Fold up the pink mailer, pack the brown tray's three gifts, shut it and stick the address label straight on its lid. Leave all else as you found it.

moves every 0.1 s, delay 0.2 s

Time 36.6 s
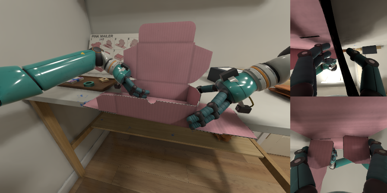C529 R533542311422559520475500403126t500418640i512579644m488583640e623494241 L501542339584551480531486594039t500528645i512471647m488473646e416520286 E512528

Rt500502501i500486505
R496498502t500501500i500495502 Li500476503
R495498500500502500500t500499499i500501499m500501499
R495498499500503500500t500499499i500501499e502494501
R496499498t500494498i500498501m500500501e503495500
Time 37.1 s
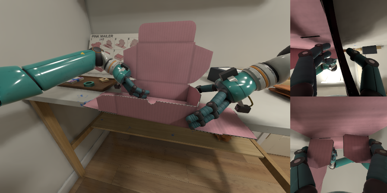C529 R532542311422559520475500403126t500418640i512580643m488583640e623494241 L501542339583551480531486594039t500528645i512472647m488473646e416520286 E512528

R497500498500501500500t500498499i500495502m500502499
R497500498500501500500t500504502i500493503m500498501 Li500477502
Rt500512506i500492504m500494503
Rm500493504 Li500478502
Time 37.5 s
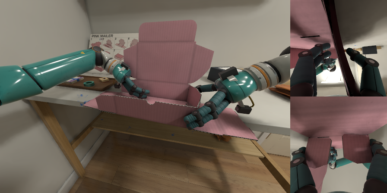C529 R531541310423559522472500404126t500413637i512580643m488586639e624492241 L501541339583552480531486594039t500528645i512471647m488473646e416520286 E512528

Ri500492503m500495503
Rt500508504i500490504 L501513497
Rt500508504m500497502 Li500479502
hold
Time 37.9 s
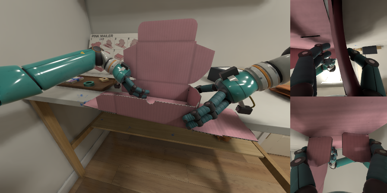C529 R531541309423559523471500404126t500417640i512579644m488582641e624492241 L501541339583552480531486594039t500528645i512471647m488473646e416520286 E512528

Rt500509504m500496502
Li500480502
hold
hold
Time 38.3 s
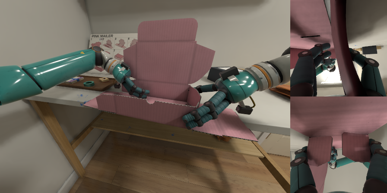C529 R531541309423559523471500404126t500418641i512578644m488581641e624492241 L501541339583552480531486594039t500528645i512471647m488473646e416520286 E512528

Li500481502
L501510497
L501504497
R501501502i500490504 L501501497
R506501503500498500500 Li500483502
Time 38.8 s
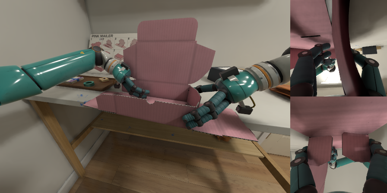C529 R531541309423559523471500404126t500419641i512578644m488581642e624492241 L501541339583552481530486594039t500528645i512471647m488473646e416520286 E512528

R510501505500497500500 L501502499i500488501
R513501505t500507504i500488505m500495502 L501502499i500492501
R514502504500498499500 L501502500i500497500
R514502504500497499500t500508504i500488505m500496502 L500502500500501501500i500501500
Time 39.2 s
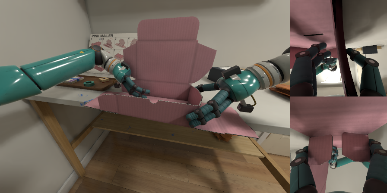C529 R534541311422559521474500404126t500420642i512578644m488580642e624493240 L502540338583552480531486594045t500528645i512460649m488473646e416521286 E512528

R514502504499497500500t500509504i500488504m500497502 Li500504499
R514502504499498500500t500513505i500483503m500493504 L500501500500501501500i500506499
R511502503500498500500t500513505m500493504 Li500507499
Rt500513505i500484504 Li500507499
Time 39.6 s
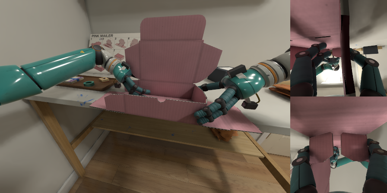C529 R538541312421559519477500403126t500422643i512576646m488577643e624493240 L502540338583552480531486594044t500528645i512462649m488473646e416520286 E512528

R501503499499500500500 Li500507499
hold
hold
L488499503501501504500
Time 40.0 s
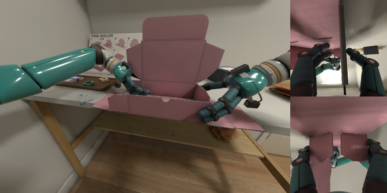C529 R541541313421559518478500402126t500422643i512575645m488577644e624494239 L502540338582553480532486594039t500528645i512471647m488473646e416520286 E512528

L475498506501501508500
L469497507498496508500
L467496507496491508500
Rt500513505i500483505m500494503 L467495507494487507500
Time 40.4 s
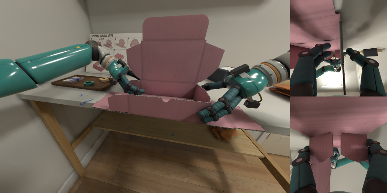C529 R541541313421559518478500402126t500422643i512575645m488577644e624494239 L495540339578559480533488594039t500528645i512472647m488473646e413517287 E512528

L469496504493485505500
L479498491495490502500e481504484
L491500478
L503499472499500500500
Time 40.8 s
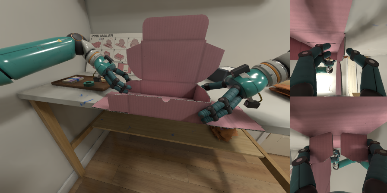C529 R541541313421559518478500402126t500422643i512575645m488578644e624494239 L482538342576564488517498599039t500528645i512472647m488473646e403514284 E512528

L512498471500500500500
L522498474502497500500t500499500
L529499479505494500500
L534501484507492499500t500499500
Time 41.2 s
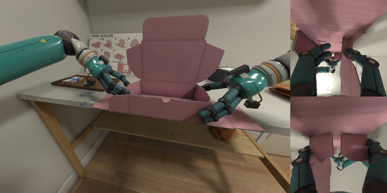C529 R541541313421559518479500402126t500422643i512575645m488578644e624494239 L483538330576564491513499599039t500529645i512472647m488473646e397518277 E512528

R499502500 L536502489509490498500t500498500e512518490
Ri500484504m500489504 L538504494509490498500
L532504502509490498500
L521503505506493499500
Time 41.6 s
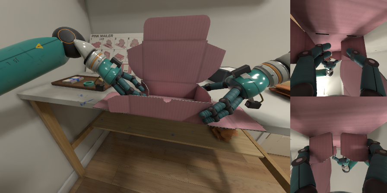C529 R542541313421559518478500402126t500421643i512575645m488578644e624493239 L497537324577563509499487599038t500528645i512473647m488473646e399523272 E512528

L507502505
Rm500493503 L485497504497504500500
L466493502493509501500
L457493503490512501500t500501500
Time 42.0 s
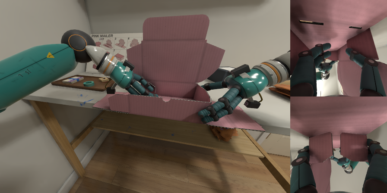C529 R541541313421559518478500402126t500421643i512574645m488576645e624494239 L504538326577561519490481598037t500527645i512473647m488473646e404528272 E512528

L454498505489513501500
L452501506491511501500t500501500
L451504505494508501500e484489497
L451506503496505500500e483493490
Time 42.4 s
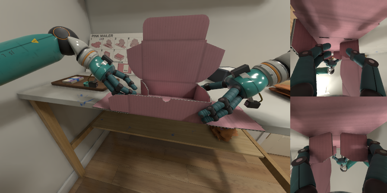C529 R541541313421559518478500402126t500421643i512574645m488577645e624494239 L485536327577564497508495600038t500528645i512473647m488473646e395520274 E512528

L454507498e480494483
L467505483e478497476
L484504470e480501471
L501503469
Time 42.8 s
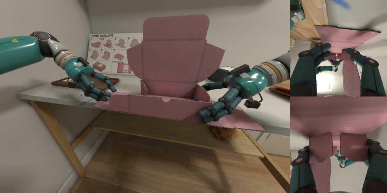C529 R541541313421559518478500402126t500421643i512574645m488577645e624493239 L467538327576564489514500599038t500528645i512473647m488473646e387516269 E512528

L513501476
L523501488
L527500500
L521499514
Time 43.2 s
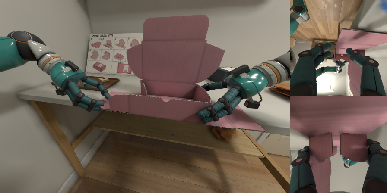C529 R541541313421559518478500402126t500421643i512574645m488577645e624494239 L466540314576564489514500599038t500528645i512473647m488473646e382517260 E512528

L514498523
L516496524
L522494520
L529494512
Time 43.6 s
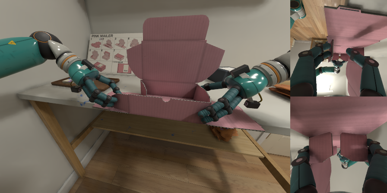C529 R541541313421559518478500402126t500421643i512574645m488577645e624494239 L475539321576564489514500599039t500528645i512473647m488472646e388518267 E512528

L534495504500500501500m500502500
L535497497497503501500e525504517
Rt500516506m500494503 L536498493494507500500e529504519
L532502489492509501500m500501501e528502518
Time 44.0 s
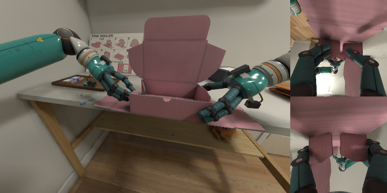C529 R542541313421559518478500403126t500420643i512574645m488577645e624493239 L487537325575564487516501599038t500528645i512473647m488472646e396518276 E512528

L527503486492509502500e525501515
L517502488495507501500
L505502494m500498500
L487499506503496499500
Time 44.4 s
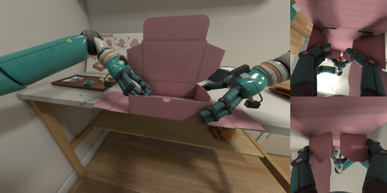C529 R541541313421559518478500402126t500421643i512574645m488578644e624494239 L500537320572563471528512595037t500528645i512473647m488475647e408518284 E512528

L473497515507490499500m500498500
L478497512506492499500t500501500m500498500
Lm500498500
hold
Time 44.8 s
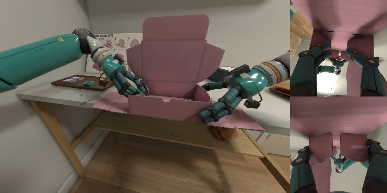C529 R541541313421559517479500402126t500421643i512574645m488578644e624494239 L494536323574564480521506598037t500528645i512473647m488474647e404518282 E512528

R500500500500500500500 Lm500498500
hold
hold
hold
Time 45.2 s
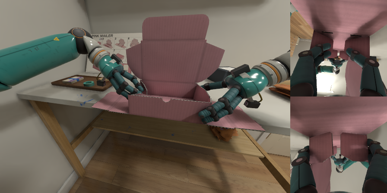C529 R541541313421559517479501402126t500421643i512574645m488578644e624494239 L493536323575564481521506598039t500528645i512473647m488473647e402518281 E512528

hold
R500502500
R500503500
R500503500499501500500i500483505m500492503
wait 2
L509501496498502501500t500499500
L518502492496505501500
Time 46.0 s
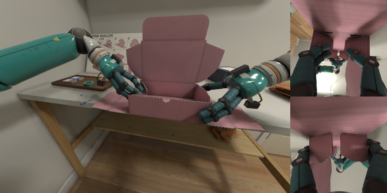C529 R541541313421558518479500402126t500421643i512574645m488578644e624494239 L493536323575564481521506598039t500529645i512473647m488473647e402518281 E512528

L519503491495506501500
L514502492496505501500t500500501
L508502493497503501500
L503501497499501500500
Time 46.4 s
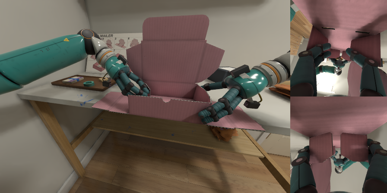C529 R541541313421559518479500402126t500421643i512574645m488578644e624494239 L498536321573563475525510596038t500528645i512473647m488473647e407518284 E512528

L488499506504496499500t500501500
L471497516508491499500
L461494517508490499500
L460492513505491499500t500494499i500505499m500504500
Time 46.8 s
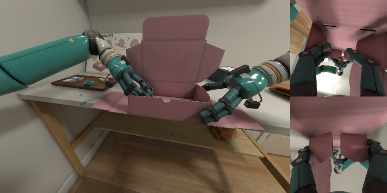C529 R541541313421558517479500402126t500421643i512574645m488578644e624494239 L499537320573563473526511596038t500528646i512473647m488473647e407518284 E512528

L466494506498490501500i500506500m500505500
L474496500491488502500t500494500m500505500e483497487
L481498496487488503500t500495500i500505500m500505500
L486499495485489503500i500505500m500505500
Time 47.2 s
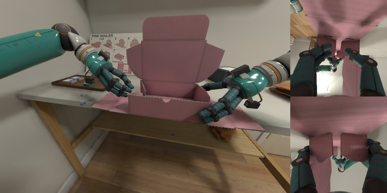C529 R541541313421559518479500402126t500421643i512574645m488578644e624494239 L483534326575565488512505599032t500524645i512476646m488475647e394515277 E512528

L487500495485489503500t500495499i500504499m500504499
L487499495485488503500t500484494i500513496m500512496
L488499494485488503500t500496499i500503499m500503499
L488500494485489503500t500504501i500498501m500499501
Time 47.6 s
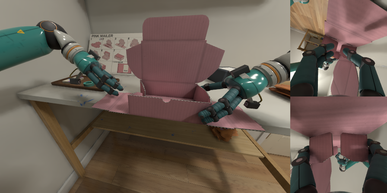C529 R541541313421559518479500402126t500421643i512574645m488578644e624494239 L475533324575565488493526596021t500519645i512482646m488481646e389514273 E512528

L488500495485489503500t500509503i500494502
L487499495485489503500
L487499494485489503500
L487500494485489503500
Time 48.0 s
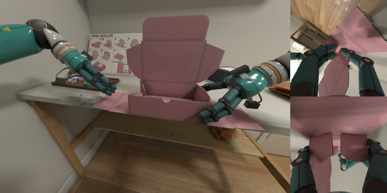C529 R541541313421559518479500402126t500421643i512574645m488578644e624494239 L471533321574565486478544587014t500515644i512485646m488484646e385512270 E512528

L488500495485489503500e493498492
L488499495485489503500
L487499495485488503500
L487500495485488503500
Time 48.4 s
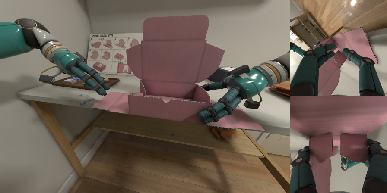C529 R541541313421559518479500402126t500421643i512574645m488578644e624494239 L464533319574565484460562568019t500519645i512482646m488483646e381510267 E512528

L488500494485489502500
L487501495486489502500
L485506498487488499500
L484511501488488495500
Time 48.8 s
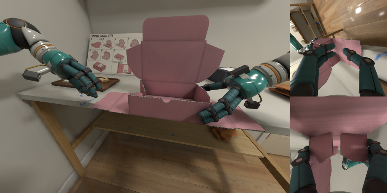C529 R541541313421559518479500402126t500421643i512574645m488578644e624494239 L459533316575564483447573544019t500519645i512482646m488483646e377507264 E512528

L484518506491489491500
L484523510494489487500
L485526511495489485500
L486525510496490486500
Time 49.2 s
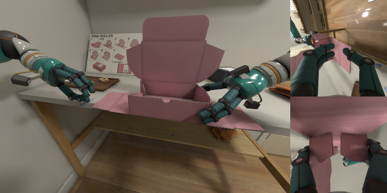C529 R541541313421559518479500402126t500421643i512574645m488578644e624494239 L452537316581556485447582521019t500519645i512482646m488483646e375509257 E512528

L491515506498494491500
L497505502
hold
hold
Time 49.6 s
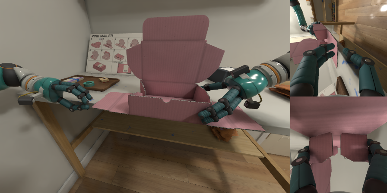C529 R541541313421559518479500402126t500421643i512574645m488578644e624494239 L447546320592539494462592510019t500519645i512482646m488483646e378518251 E512528

Rt500511504i500486504m500495502
R499502500t500504502i500495502m500498501
Rt500499500i500501500m500501500
Rt500498499i500502500m500502499
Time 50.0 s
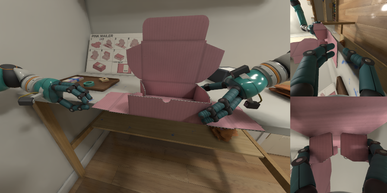C529 R541541313421559518479500402126t500421643i512575645m488578644e624494239 L447546320592539494462592510019t500519645i512482646m488483646e378518251 E512528

Rt500498498i500503500m500503498
Rt500497497i500504499m500503497
Rt500494496i500509495m500508495
Ri500507496m500508495
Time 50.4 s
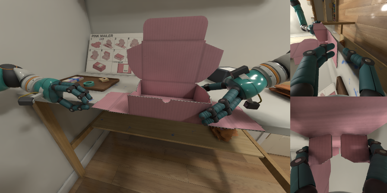C529 R541541313421559518478500402126t500418641i512578644m488581642e624494239 L447546320592539494461592510019t500519645i512482646m488483646e378518251 E512528

Ri500504497m500507495
hold
Rm500502498
Rt500504502i500495502m500496502
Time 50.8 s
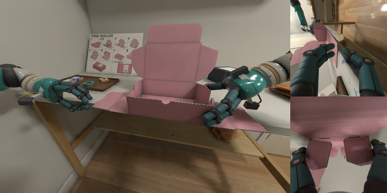C529 R541542313421559518478500402126t500411637i512585640m488591636e624494239 L447546320592539494461592510019t500519645i512482646m488483646e378518251 E512528

Rt500508504i500492504m500491505
R499500500t500512506i500489505m500487507
hold
Rm500495503
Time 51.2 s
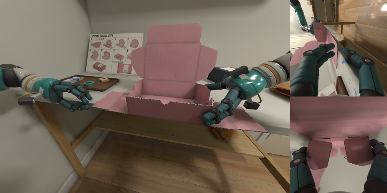C529 R541542313421559518478500402126t500414638i512583641m488589636e624494239 L447546320592539494461592510019t500519645i512482646m488483646e378518251 E512528

Ri500494503
Rt500504502i500494503
Rt500503501
Rt500501501i500497502m500500501
